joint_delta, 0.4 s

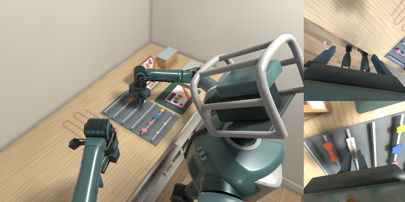R joints 40 58 -38 94 -112 97 -48, 461 -380 33, 1 3 -100, -95 32 0, 19. L joints 101 35 -83 109 -77 100 -104, 403 110 229, 0 0 -100, 0 -100 0, 110. Torso joints 422. Base. Camera 173 421 920, 18 -68 -71, -96 -29 2

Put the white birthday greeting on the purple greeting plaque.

R440600543562568472483495 L500500500501500500501500 B500500500
